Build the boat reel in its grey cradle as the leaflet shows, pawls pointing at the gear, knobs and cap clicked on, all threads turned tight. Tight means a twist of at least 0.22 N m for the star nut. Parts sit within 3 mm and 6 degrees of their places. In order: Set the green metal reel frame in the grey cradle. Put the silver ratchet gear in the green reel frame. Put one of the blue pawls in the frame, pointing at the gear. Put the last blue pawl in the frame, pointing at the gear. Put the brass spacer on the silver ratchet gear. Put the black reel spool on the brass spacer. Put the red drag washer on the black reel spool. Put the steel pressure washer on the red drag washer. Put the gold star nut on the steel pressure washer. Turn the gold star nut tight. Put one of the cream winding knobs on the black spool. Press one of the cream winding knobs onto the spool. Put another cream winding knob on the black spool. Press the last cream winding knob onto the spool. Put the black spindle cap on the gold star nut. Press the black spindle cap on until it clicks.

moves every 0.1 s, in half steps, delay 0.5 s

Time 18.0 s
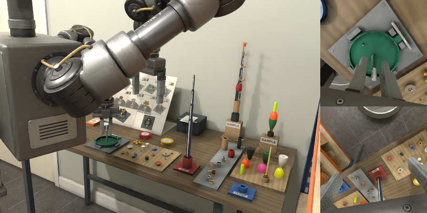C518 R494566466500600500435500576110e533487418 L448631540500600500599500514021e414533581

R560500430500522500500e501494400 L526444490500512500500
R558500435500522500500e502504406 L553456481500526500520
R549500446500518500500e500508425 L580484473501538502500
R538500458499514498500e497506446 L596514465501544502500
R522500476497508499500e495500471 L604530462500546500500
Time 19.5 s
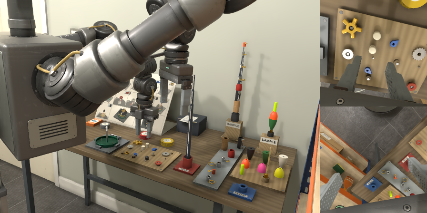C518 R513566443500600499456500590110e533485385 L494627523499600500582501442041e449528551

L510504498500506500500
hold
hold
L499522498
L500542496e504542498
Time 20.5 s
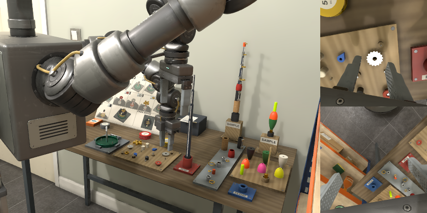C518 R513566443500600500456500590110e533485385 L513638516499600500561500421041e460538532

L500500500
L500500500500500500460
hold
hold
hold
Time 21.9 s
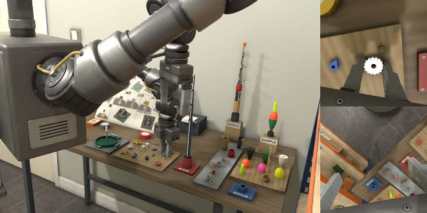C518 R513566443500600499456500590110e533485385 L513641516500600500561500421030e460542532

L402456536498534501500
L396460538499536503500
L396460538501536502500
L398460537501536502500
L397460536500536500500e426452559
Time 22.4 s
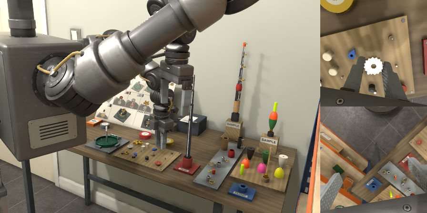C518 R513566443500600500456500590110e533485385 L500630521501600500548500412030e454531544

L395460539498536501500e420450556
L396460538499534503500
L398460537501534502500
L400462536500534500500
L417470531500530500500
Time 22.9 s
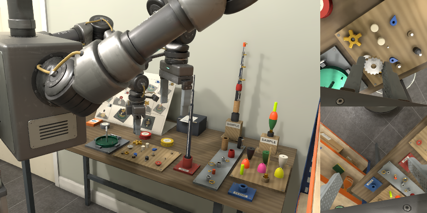C518 R513566443500600500456500590110e533485385 L477620529501600501521500402030e436519563

L440478522499522503500
L468488513
hold
L500500500500500500500
hold
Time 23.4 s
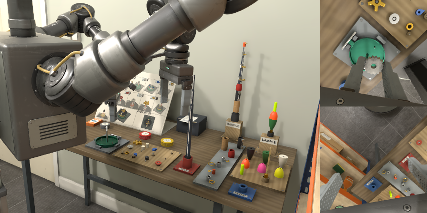C518 R513566443500600499456500590110e533485385 L450610539501600500490500400030e414509575

hold
L499524498500498500500
L501548497500494500500e522532500
L502558499500492500500
L501550502502494499500
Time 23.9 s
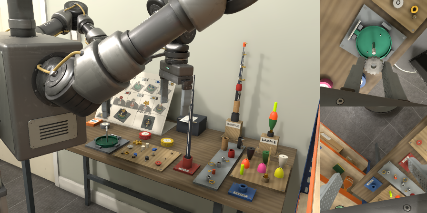C518 R513566443500600499456500590110e533485385 L448609540500600500487500401030e410508577

L500540500
L497532499
L500530500
L500532500
L500522500
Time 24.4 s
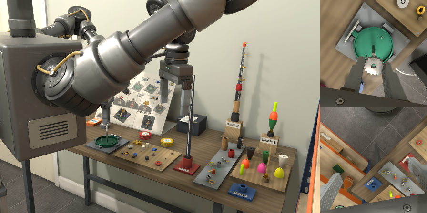C518 R513566443500600499456500590110e533485385 L448620540500600500491500400030e414515578

hold
hold
hold
hold
L500518500
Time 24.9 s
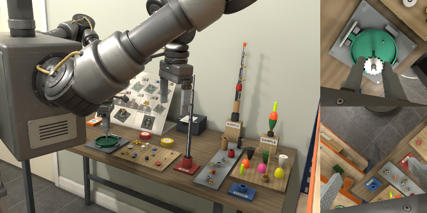C518 R513566443500600499456500590110e533485385 L448628540500600500491500400030e416522578

L500538500
L500550500
L501548502
L500540500e499546507
L500530500e494544507
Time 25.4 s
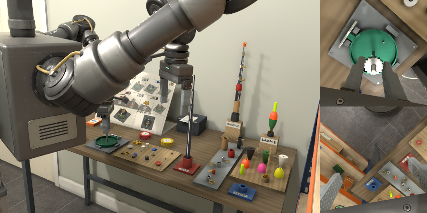C518 R513566443500600499456500590110e533485385 L448630540500600500491500400030e417523578

L500516500
hold
hold
hold
L500500500500498500510
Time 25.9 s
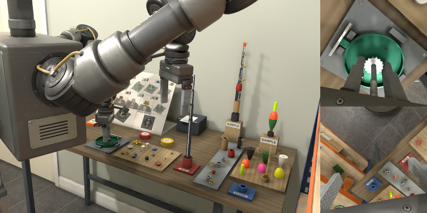C518 R513566443500600499456500590110e533485385 L448640540500600500491500400030e418535580

L498500501500498500509
hold
hold
hold
hold
hold
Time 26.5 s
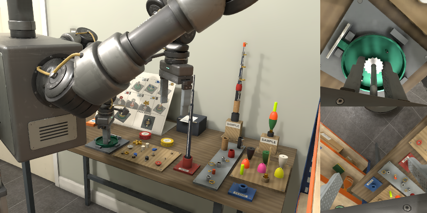C518 R513566443500600499456500590110e532485384 L448640540500600500492500400035e417536580

hold
L502470499
L502440499
L499414498
L500410496498504501500
L515422486498522501500
L533448476500542500486e529450473
L551484463501560502500
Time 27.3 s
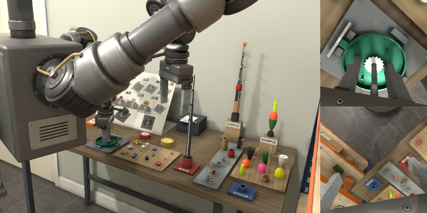C518 R513566443500600499456500590110e532485384 L448635540501600500492501400039e416531580

L561512456501570502500
L564530452500576500500
L562532453500578500500
L562530453502578499500
L563530450502578499500e568518443
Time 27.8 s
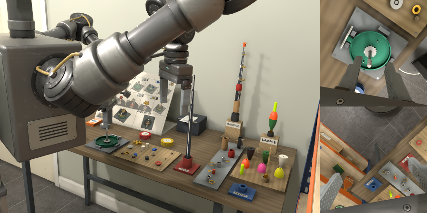C518 R513566443500600499456500590110e533484385 L452618537501600500473500404039e420517575

L564530452499578498500e561514442
L560530454500576500500
L551524463500564500500
L537518471500546500500
L519508484499526498500
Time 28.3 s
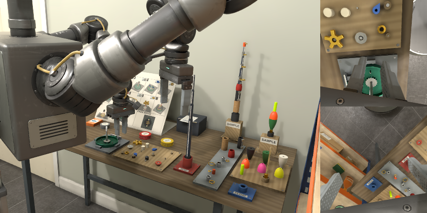C518 R513566443500600499456501590110e533485385 L470626523500600501414500448025e438523562

L506502495
hold
hold
L500522500
L501544497
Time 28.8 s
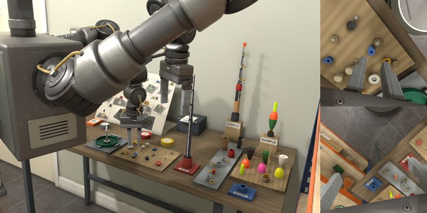C518 R513566443500600499456500590110e533485385 L481632514499600500400499495025e449526551

L499548498
L500536500
L500518500
hold
L500500500
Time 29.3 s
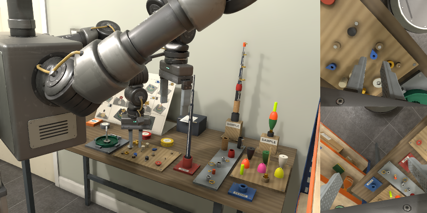C518 R513566443500600499456500590110e533485385 L482636514500600500400500495025e449530551

hold
L500500500500500500475
hold
hold
hold
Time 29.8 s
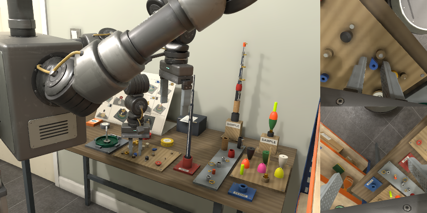C518 R513566443500600500456500590110e533485385 L482641514500600500400500495025e450534551

hold
hold
L496500506
L494500510497500499500
L495500509
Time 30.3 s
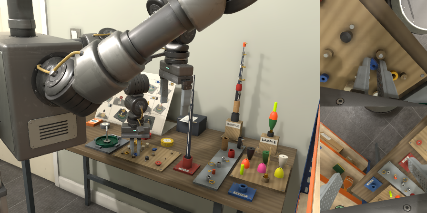C518 R513566443500600499456500590110e533485385 L482641514500600500400500495013e450534551

L497502504499500498510
L500502500500500500508
hold
L500500500
L500496500
L500484500
L500472500500496500504
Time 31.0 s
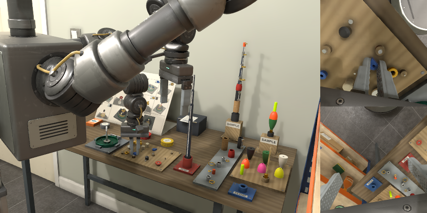C518 R513566443500600499456500590110e533485385 L481641515501600499400501495016e449534553

L500478500500474500500
L502490499501450502500
L501500497501442502500
L501502497501446502500
L499508498500466500500
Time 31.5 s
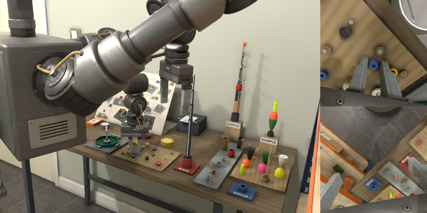C518 R513566443500600499456500590110e533485385 L481638515501600499400500494021e448532553

L500514500500486500500
L500518500
L500518500
L500512500
hold
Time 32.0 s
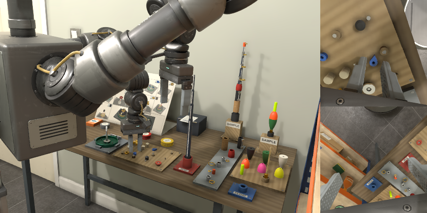C518 R513566443500600499456500590110e533485385 L481638515500600500410500456025e448534553

L500500500
hold
L500500500500500500475
hold
hold
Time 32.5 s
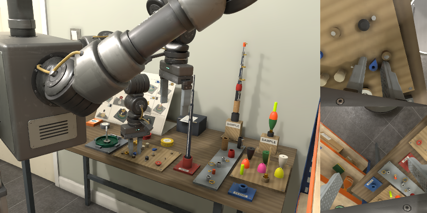C518 R513566443500600499456500590110e533485385 L481641515500600500411500454025e448537553

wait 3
L500476500
L500452500
L500430500e493440499
L496422500
L485416510500496500500
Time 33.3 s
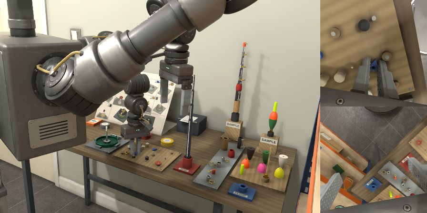C518 R513566443500600499456500590110e533485385 L481641515500600500411500454013e448537553

L470418521500488500500
L446436541500476500500
L425462556501468502500
L411482564498464501500
L409494565498462501500
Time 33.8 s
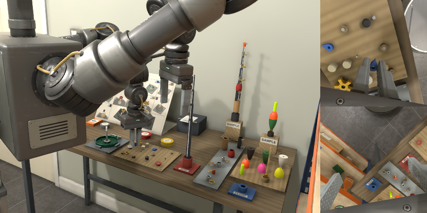C518 R513566443500600500456500590110e533485385 L480624515500600500412500453013e445523555

L407500566499460503500e410496563
L409504565501462502500e410498554
L412520562501464502500e410514554
L422538555500468500500e422532546
L450556535500478500500
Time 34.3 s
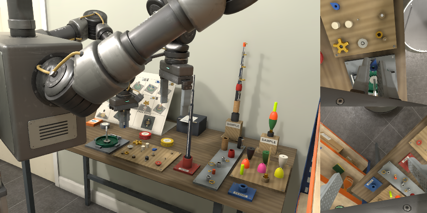C518 R513566443500600500456500590110e533485385 L464615527501600500426500433013e426516570

L481562516
L498544501
L504518498
hold
hold
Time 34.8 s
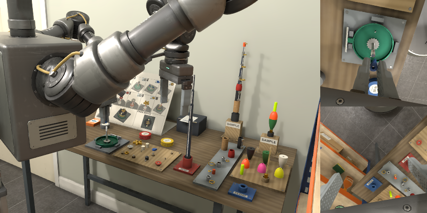C518 R513566443500600500456500590110e533485385 L443620543500600499450500413013e407521583

L497524499
L500548500500498500500
L500554500
L500544500
L497534499
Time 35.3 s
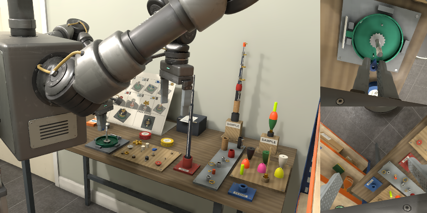C518 R513566443500600500456500590110e533485385 L442627544500600500452500413013e408526583

L497524499
L500512500
L500506500
hold
hold
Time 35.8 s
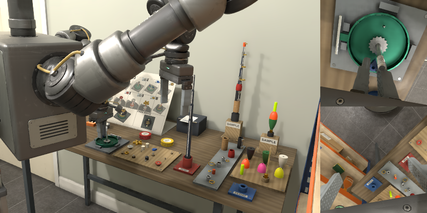C518 R513566443500600499456500590110e533485385 L442638544500600500452500412013e410536584

L500500500499500498510
L500500500499500498506
hold
hold
hold
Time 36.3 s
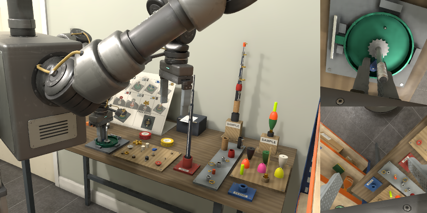C518 R513566443500600499456500590110e533485385 L442640544500600500452500412013e410537583

hold
L500468500
L500436500e496442495
L500408500
L501402497499498503500
L523418492499490503500
L547446487501480502505
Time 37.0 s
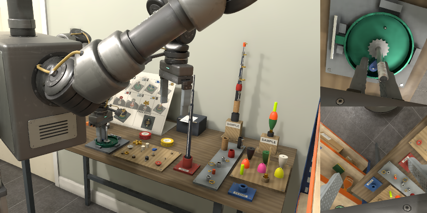C518 R513566443500600499456500590110e533485385 L442640544501600499452500412019e409536584

L573486481500470500500
L590516475500464500500
L595534472500460500500
L594534473500460500500e583530456
L594534473500460500500e581528451
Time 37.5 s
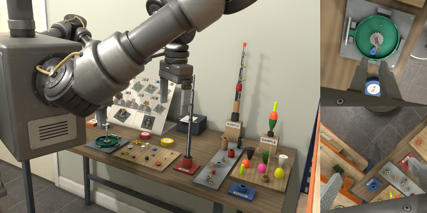C518 R513566443500600500456500590110e533485385 L444619543500600499456500410019e409519581

L595534472500460500500
L595536471500460500500
L595534472502462499500
L594534473502462499500
L590532475501462497500
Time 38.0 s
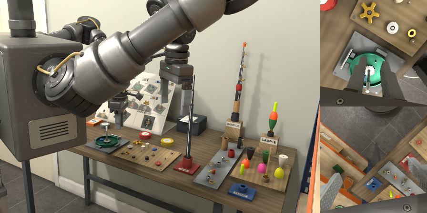C518 R513566443500600499456500590110e533484385 L467623536500600500488500401024e429525570

L572526479501468497500
L555522485499478498500
L528524493500488500500
L509530500
L501528502
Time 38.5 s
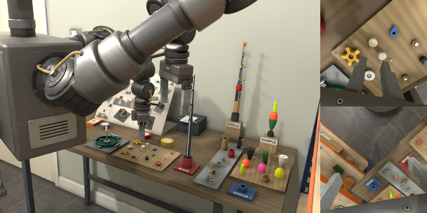C518 R513566443500600499456500590110e533485385 L491632529499600500523500403024e447535555

L500522500
L500512500
L500504500
hold
hold
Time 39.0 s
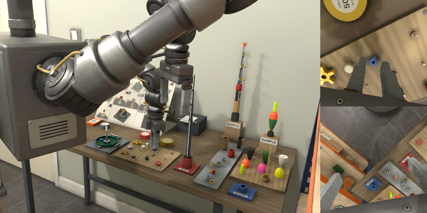C518 R513566443500600499456500590110e533485385 L501640526499600500537500407024e452542548

L498500501502500499476
hold
L500500500500500500500
hold
hold
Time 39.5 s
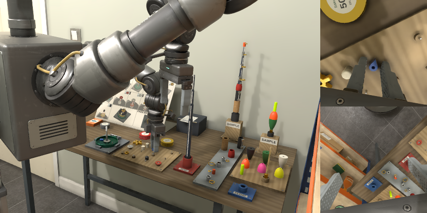C518 R513566443500600499456500590110e533485385 L501641526500600500536500407024e452543548

hold
L500486500
L496472502500496500500
L478462506500470500500
L457464507500442500500
L442474512500422500500e460494555
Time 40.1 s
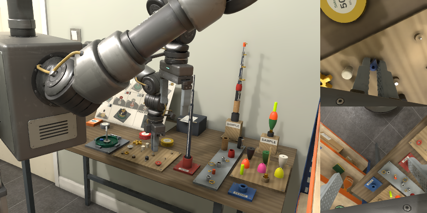C518 R513566443500600499456500590110e533485385 L501641526500600500536500407013e452543548

Re499500498 L438484514500416500500e458496551
L438490514498414501500e460488546
L440490513498414501500e459490544
L437490512498414501500e456498543
L437490512500414500500e460486537
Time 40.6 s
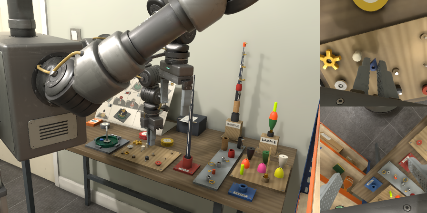C518 R513566443500600499456500590110e533485385 L492633528500600501571500430013e446539556

L438490514500414500500e461480534
L438492514498414501500e458492533
L438492514498414501500e457496531
L437492512498414501500e458484529
L440488513500414500500e461480525
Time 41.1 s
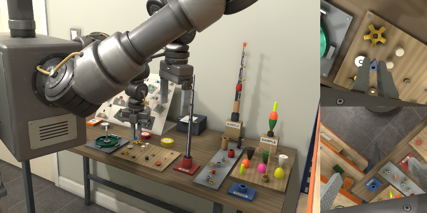C518 R513566443500600499456500590110e533485384 L476631532501600501600499499013e435537567

L441490510498416501500e457492527
L451492510498432501500e464498522
L466494507498452501500
L483496506500474500500
L494500501500490500500
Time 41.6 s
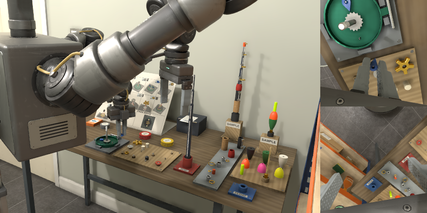C518 R513566443500600500456500590110e533485385 L460628535501600501573499568013e425534575

hold
hold
L500524500501500502500
L500548500501498502500
L500556500
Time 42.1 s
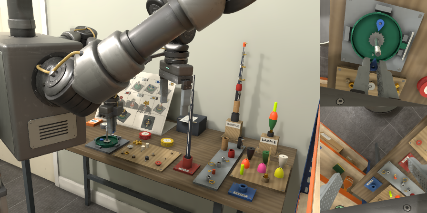C518 R513566443500600499456500590110e533485385 L454627536501600500549499587013e419533579

L502546499500498500500
L500534500
L497526499
hold
L500504500
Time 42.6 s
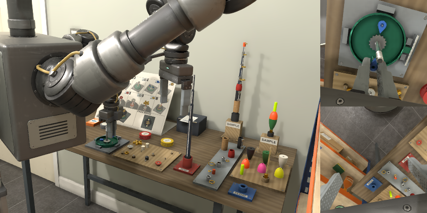C518 R513566443500600499456500590110e533485385 L454636536500600500548500588013e420539578

hold
hold
L500500500500500500510
L500500500500500500506
hold
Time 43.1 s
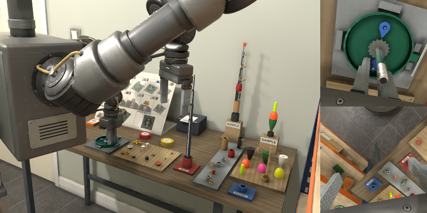C518 R513566443500600499456500590110e533485385 L454640536500600501548500588013e421544578

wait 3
L499484498
L502468495500498500500
L524464475500486500500e528468484
L546472452500472500509
L565488432500462500500
L571504426500458500500
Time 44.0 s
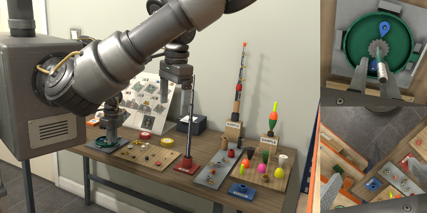C518 R513566443500600499456500590110e533485385 L454640536500600500548500588019e421543578

L563510432500462500500
L550512447500468500500
L528518471499482498500
L510528489
L500528500
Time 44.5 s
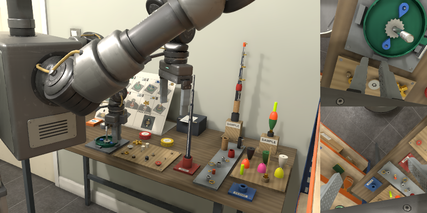C518 R513566443500600499456500590110e533484385 L466634524500600501525500597028e434541568

L500522500
L498512501
L500504500500500500500e502494499
Le502492499
hold
